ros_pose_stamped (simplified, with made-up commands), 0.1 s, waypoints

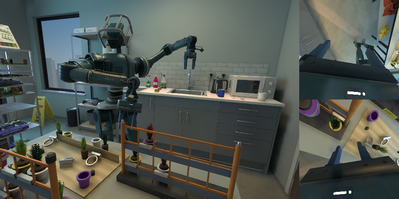R 508 -282 204, 10 -28 -96, -44 -87 21, 50. L 419 405 485, 0 0 -100, 0 -100 0, 110. Base. Camera 1038 -670 482, -68 70 -22, 71 70 3
right_pose: {position: {x: 0.5076, y: -0.2815, z: 0.2041}, orientation: {x: 0.964, y: -0.220, z: 0.079, w: 0.127}}
right_gripper: {position: 0.0498}
left_pose: {position: {x: 0.4192, y: 0.4049, z: 0.4849}, orientation: {x: 1.000, y: 0.001, z: 0.000, w: 0.000}}
left_gripper: {position: 0.1100}
base: {forward: 0.0000, left: 0.0000, turn_left: 0.000}

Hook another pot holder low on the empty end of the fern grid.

right_pose: {position: {x: 0.3779, y: -0.3494, z: 0.1856}, orientation: {x: 0.990, y: 0.138, z: -0.015, w: 0.012}}
left_pose: {position: {x: 0.4192, y: 0.4048, z: 0.4853}, orientation: {x: 1.000, y: 0.001, z: 0.000, w: 0.000}}
base: {forward: 0.0000, left: 0.0002, turn_left: 0.000}
